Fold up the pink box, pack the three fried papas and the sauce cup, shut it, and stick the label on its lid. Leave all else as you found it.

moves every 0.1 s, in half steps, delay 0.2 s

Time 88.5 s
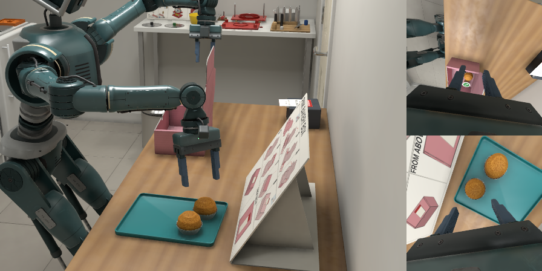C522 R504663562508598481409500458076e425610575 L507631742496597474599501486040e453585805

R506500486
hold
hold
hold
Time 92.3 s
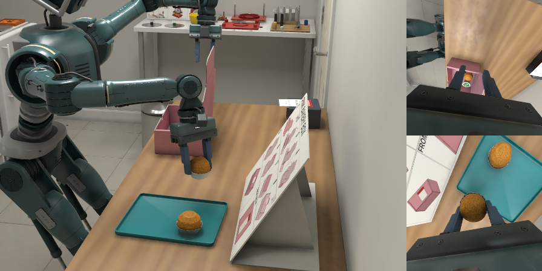C522 R501659580512598482417500444050e421608573 L507631742496597474599501486040e453585805

R473490605501474501500
R473490605501474501500
R476490602501474501500
R482492597501472501500
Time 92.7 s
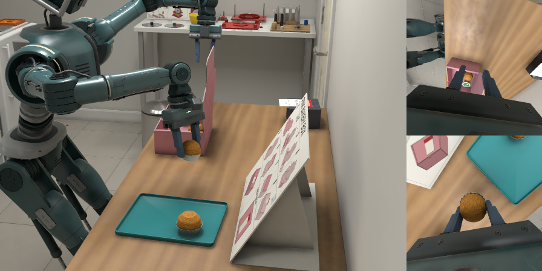C522 R495657603515598485430500429050e422607574 L507631742496597474599501486040e454585805

R489494587501468501500e527484519
R495496579501466501500
R500496572500464500500
R502498571500462500500
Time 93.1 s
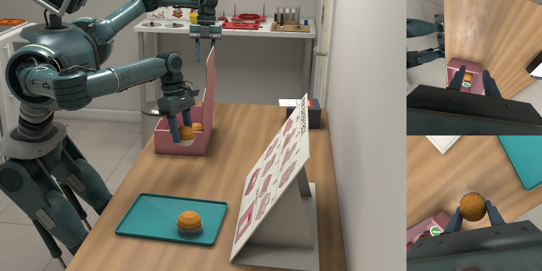C522 R492655621518598488445500417050e427605577 L507631742496597474599501486040e453585805

R502498571500462500500
R502496571500464500500
R501496574503466500500
R498498585503478500500
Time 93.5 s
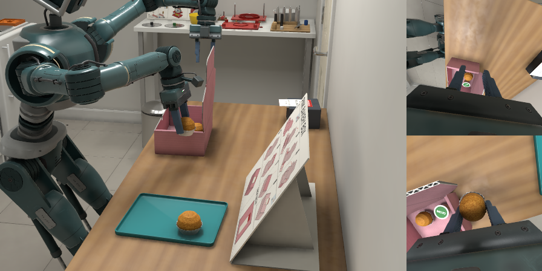C522 R492655637520598493471499404050e434603583 L507631742496597474599501486040e454585805

R494500596500490500500
R493500603
R492500606e551482575
R491500604
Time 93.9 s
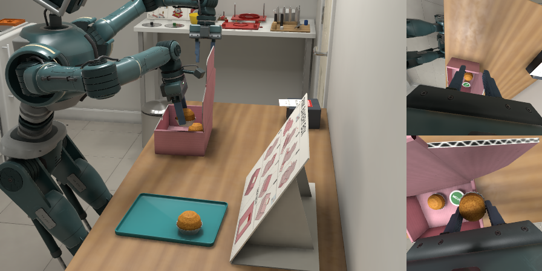C522 R491654659521598497488500401050e446602596 L507631742496597474599501486040e454585805

R491500604
R491502604
R491508601
R493540576
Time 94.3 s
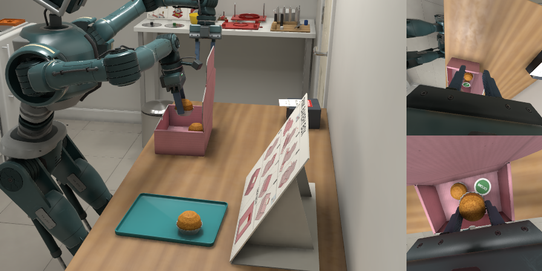C522 R490654679521598497488500401050e454600610 L507631742496597474599501486040e454585805

R496574547
R499590520
R500588506
R500568500
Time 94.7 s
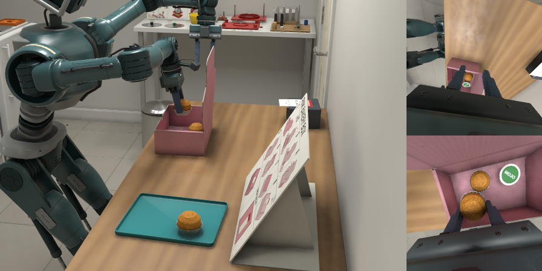C522 R488663696521598497488500401050e460603625 L507631742496597474599501486040e453585805

R500544500500500500518
R500522500
R500506500
hold
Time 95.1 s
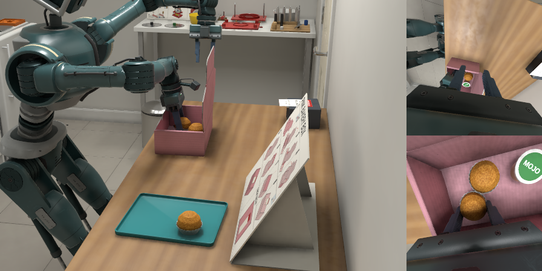C522 R488678697521598497488500401055e461611627 L507631742496597474599501486040e453585805

hold
hold
R500464500
R500428500
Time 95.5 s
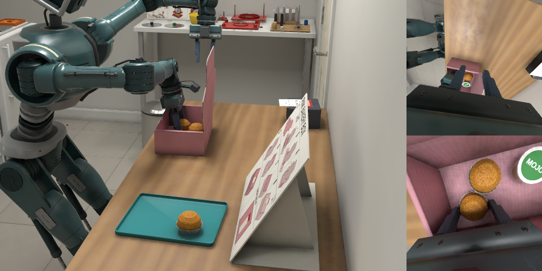C522 R488679697521598497488500401068e461612627 L507631742496597474599501486040e453585805

R500408494
R502408485500500500508
R504434453
R506468420
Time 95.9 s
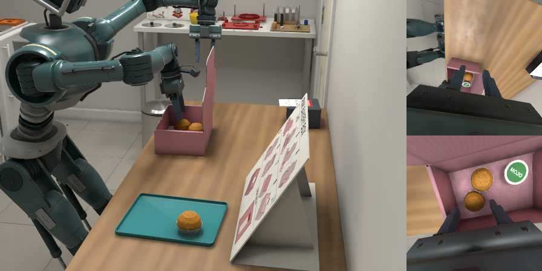C522 R489663696521598497488500401068e460605626 L507631742496597474599501486040e453585805

R509490401
R510498397
R507502397
R507502397
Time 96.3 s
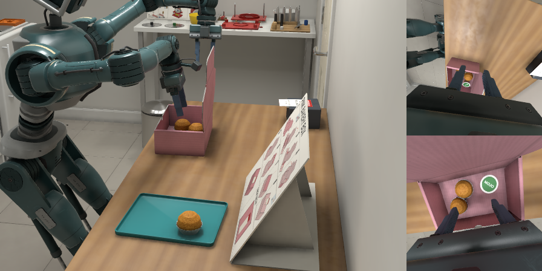C522 R490656679521598498488500401076e455601612 L507631742496597474599501486040e454585805

R507502397e449504428
R509502396500502500500e444504432
R506502398500508500500e444508437
R502504397500516500500e444506446
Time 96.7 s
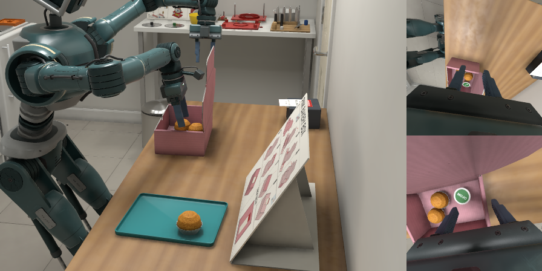C522 R492657656521598498488500401076e445603594 L507631742496597474599501486040e453585805

R499504397500524500500e442506450
R499504397499528501500
R500506395499526501500
R500506395499524499500
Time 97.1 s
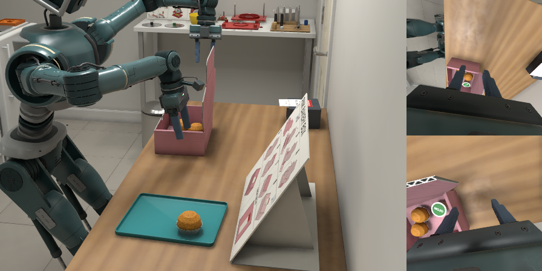C522 R492658633521598495474501403076e432605581 L507631742496597474599501486040e454585805

R503506395499518499500
R507506397500512500500
R510506397500510500500
R510506397500510500500
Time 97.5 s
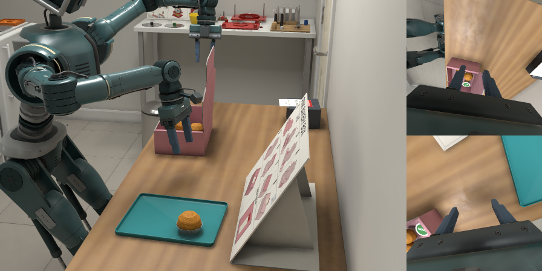C522 R492659609519598492459500409076e420608573 L507631742496597474599501486040e454585805

R510506397499510501500
R512506396497510500500
R512508396499510499500e488500495
R510508397499510499500e492498497
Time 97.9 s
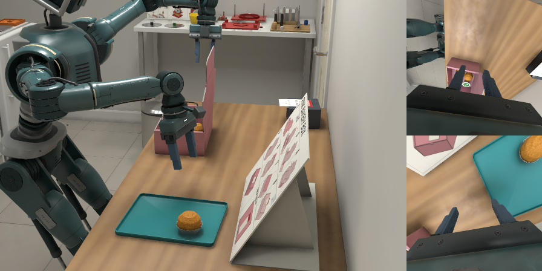C522 R494660587518598491453500412076e413610570 L507631742496597474599501486040e453585805

R510504397499510499500
R510506397500510500500
R512508399500510500500
R510506403499510499500
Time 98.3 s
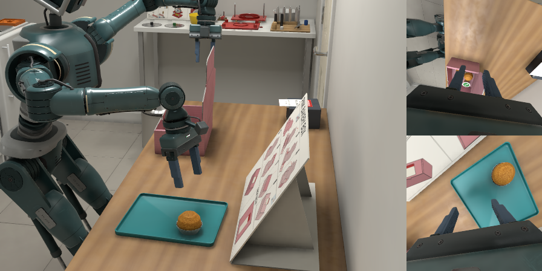C522 R496662563518598489446500416076e411610569 L507631742496597474599501486040e454585805

R507504421497508500500
R506504444497506500500
R505502469
R502500487
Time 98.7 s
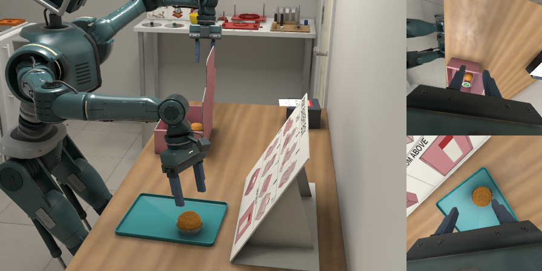C522 R498664543517598488440500420076e417612571 L507631742496597474599501486040e454585805

R502498496
hold
hold
hold
R492538497
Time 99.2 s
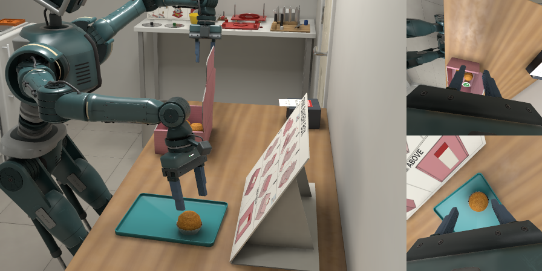C522 R498664541517598487440500420076e417612571 L507631742496597474599501486040e454585805

R486572494500502500500
R489576494
R499556499
R501530501
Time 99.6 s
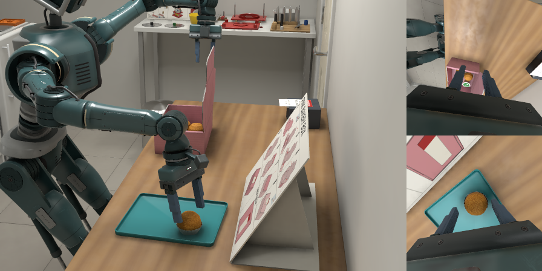C522 R496673540517598487439500421076e416615571 L507631742496597474599501486040e454585805

R500510500
hold
R500500500500500500474
hold
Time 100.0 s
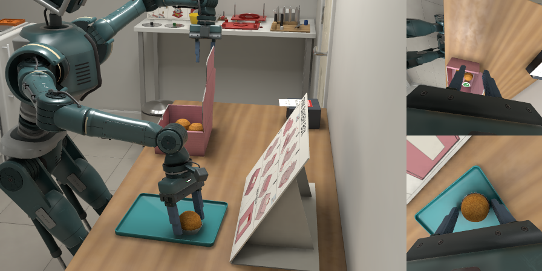C522 R496679540517598487439500421076e416617571 L507631742496597474599501486040e454585805

hold
hold
hold
hold
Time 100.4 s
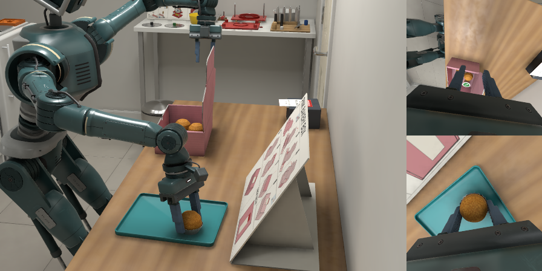C522 R496679540517598487439500421051e416617571 L507631742496597474599501486040e454585805

R500496500
R500484500
R500466500
R500446500
R500436500
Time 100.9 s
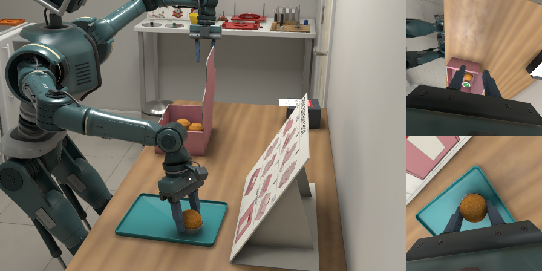C522 R496678540517598487439500421050e416617571 L507631742496597474599501486040e454585805

R500440500
R500450500
R500470500e504482502
R500486500
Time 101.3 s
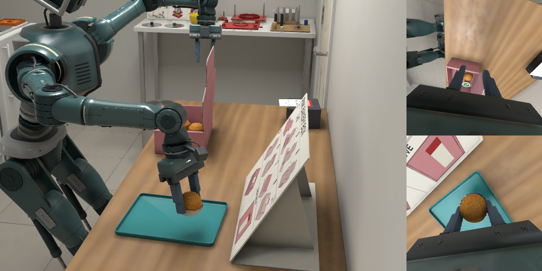C522 R496664540517598487439500421050e416612570 L507631742496597474599501486040e454585805

hold
hold
hold
hold
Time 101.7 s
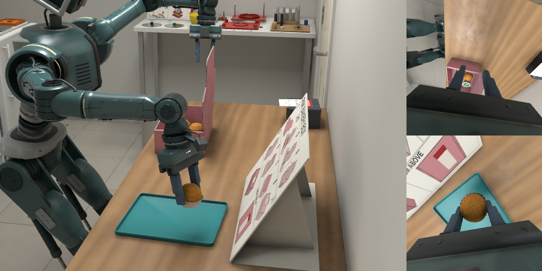C522 R496661540517598487439500421050e416610571 L507631742496597474599501486040e453585805

R496498538500496500500
R494494578500492500500
R492490596500490500500
R491492601500490500500
R493494603503492500500
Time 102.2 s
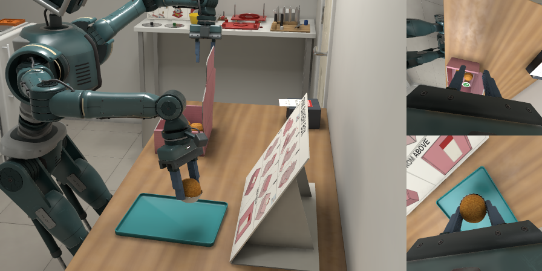C522 R496661549517598487442500419050e413610569 L507631742496597474599501486040e454585805

R492492606503490500500
R492492606501490501500
R493492603501490501500
R493492603500490500500e517490507
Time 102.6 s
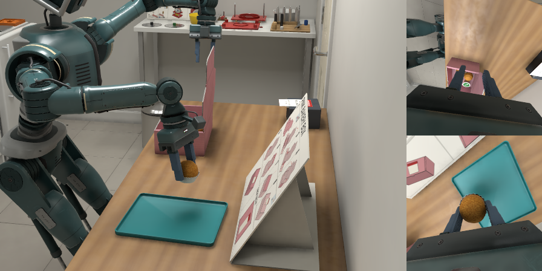C522 R494659571518598489448500415050e410610568 L507631742496597474599501486040e454585805

R492492606500490500500e522484510
R493494603501490501500
R493494603501490501500
R493494603501490501500
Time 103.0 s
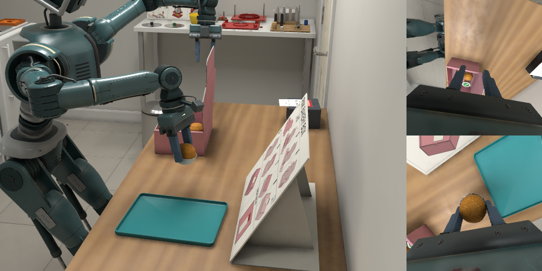C522 R493657594519598490454499411050e414608570 L507631742496597474599501486040e454585805

R494492604503488500500
R497494605501482499500
R501494603500476500500e553486536
R501494603500474500500e554484540
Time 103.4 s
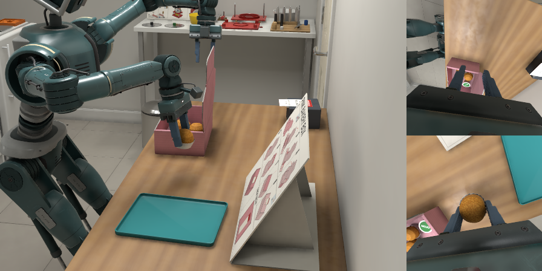C522 R492656617519598492462500408050e423606574 L507631742496597474599501486040e454585805

R501494603500474500500e554482546
R498498603501478501500
R493498603501484501500
R486498601
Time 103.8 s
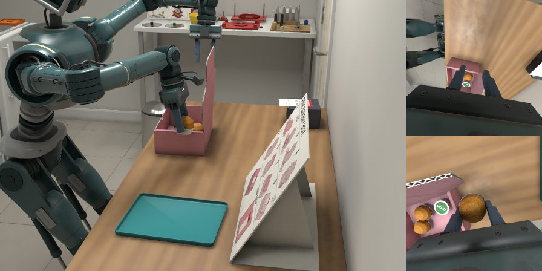C522 R492654643521598496482499402050e438602586 L507632742496597474599501486040e453585805

R480500601
R480504601
R482512594501498499500
R486544569
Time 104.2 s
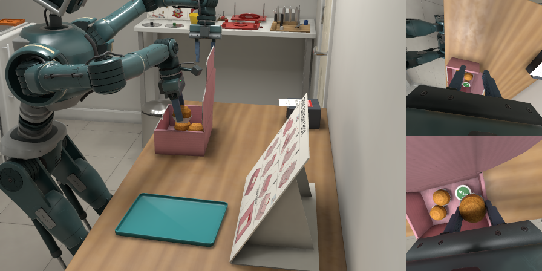C522 R489654665521598497487500401050e449601600 L507631742496597474599501486040e454585805

R491576541
R496588517e515538516
R498584504e508536506
R500566500
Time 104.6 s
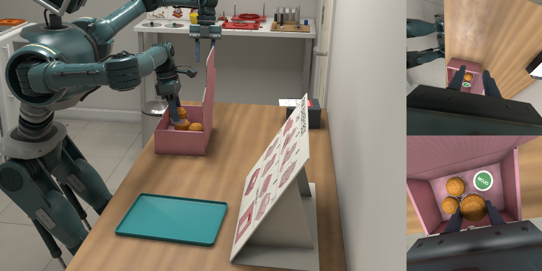C522 R486664678521598497487500401050e454604608 L507631742496597474599501486040e453585805

R500544500500500500518
R500520500
hold
hold
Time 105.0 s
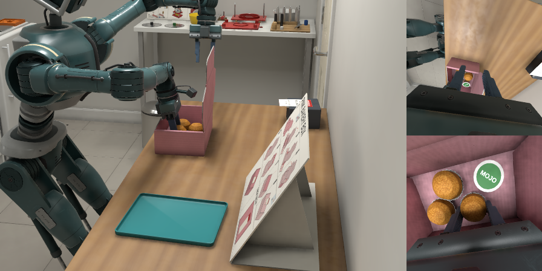C522 R486678679521598497487500401052e455611609 L507631742496597474599501486040e454585805

hold
hold
R500464500
R501428499
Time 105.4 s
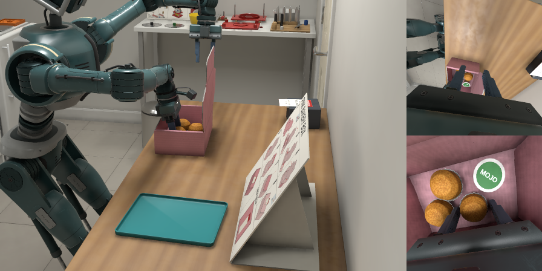C522 R486679679521598497487500401068e455611609 L507631742496597474599501486040e454585805

R500408494
R499408487501502501472
R497430479504514504500
R496456471507528507500
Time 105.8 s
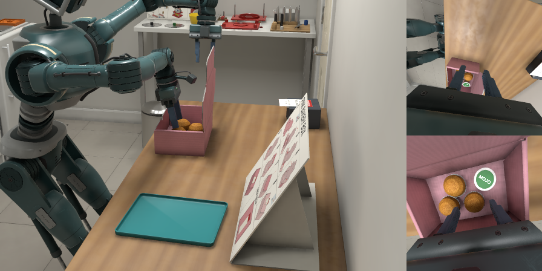C522 R486661677521598498487501401067e453603607 L507631742496597474599501486040e454585805

R496470466507534507500
R496472463508534506500
R497474460509534508500
R495476459509534508500
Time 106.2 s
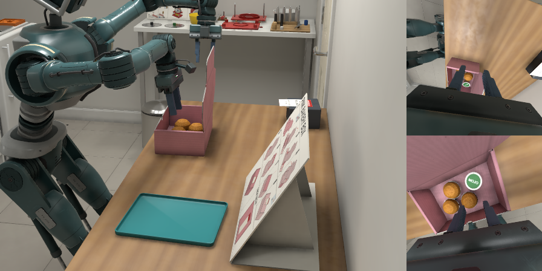C522 R485653671516599499467504406040e450600603 L507631742496597474599501486040e454585805

R495474459509536508500
R495474459508534509500
R498474459507534507500
R499476460508534506500e473492473
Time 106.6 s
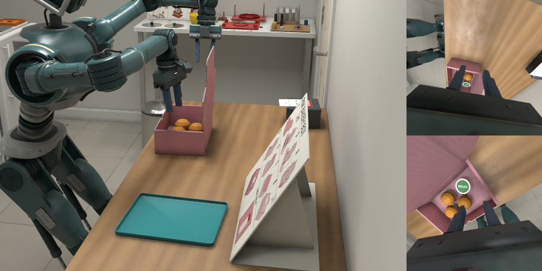C522 R484647662511599503443508418040e445599595 L507631742496597474599501486040e454585805

R504480462509534508500e473494473
R508482464509534508500e479498479
R510484467508534509500e483498483
R512484468508534509500
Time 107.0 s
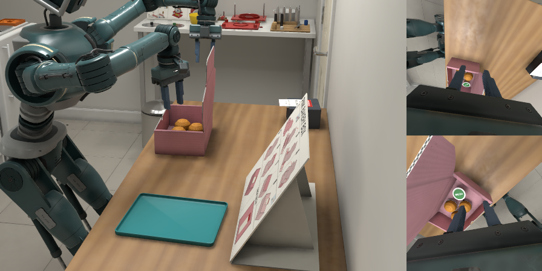C522 R484642653506599508422510439040e438598588 L507631742496597474599501486040e453585805

R513484467508534506500
R516484467508534506500
R516486467509534508500
R517486468509534508500
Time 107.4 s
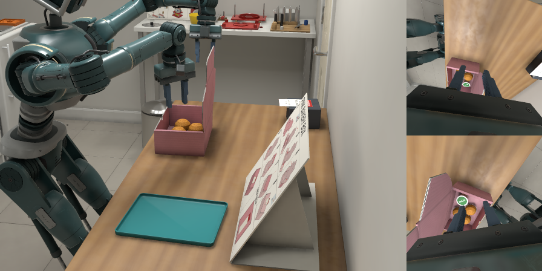C522 R487639646503599512409508459040e436598586 L507631742496597474599501486040e454585805

R516486467508532506500
R516486467508532506500
R517486468509534508500
R520486471509534508500 L504500496
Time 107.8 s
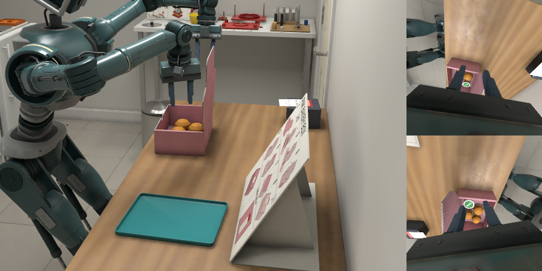C522 R491635638502598520401504487040e432599583 L507631742496597474599501486040e454585805

R527488473508530506500 L524498470
R537490478505526506500 L542498442
R552498504503516503500 L541506420
R562506533 L531512414500498500500
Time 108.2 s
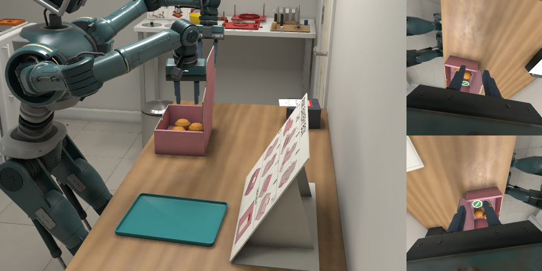C522 R497632632502597525401499511040e433599583 L512631736496597474599501486040e458584799

R544514549 L513516427e529492445
R518516548 L499516445e516492464
R503510530 L495510470
L496504490
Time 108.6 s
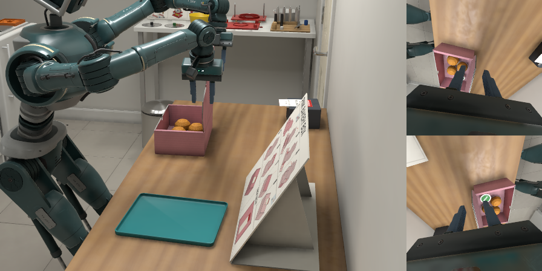C522 R506635640502597525401498513040e440599590 L516634721495597475599501487040e465583788

R500500503
R500500500500500500460 L500500500500500500460
hold
hold
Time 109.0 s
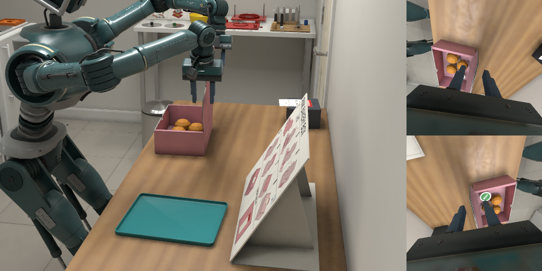C522 R506635642502597525401499513036e442599591 L515635719496597474599501487039e466582786

hold
hold
hold
hold
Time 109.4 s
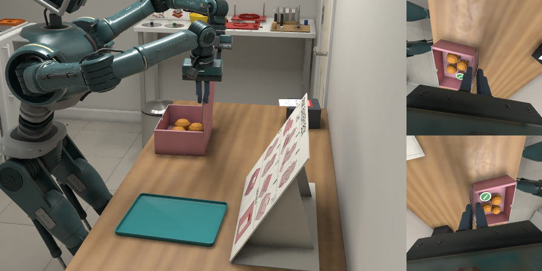C522 R506635642502597525401499513005e442599591 L515635719496597475599501487008e466582786

hold
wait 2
R506500500500508500500 L507498499500494500500
R510498499501518499500 L514498498499484499500
R510498499500526497500 L513500497499474499500
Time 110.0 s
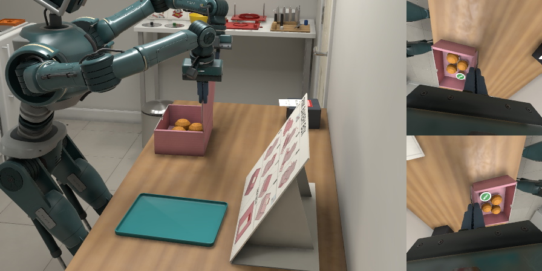C522 R506635642502597525401499514002e442599592 L515635719496597475599501488002e466582786

R507498499501534499500e489486494 L510498496499468499500
R506498500500536500500 L507498496500466500500
R507500502500538500500 L509500495500464500500
R507500502500538500500 L507500493499462499500
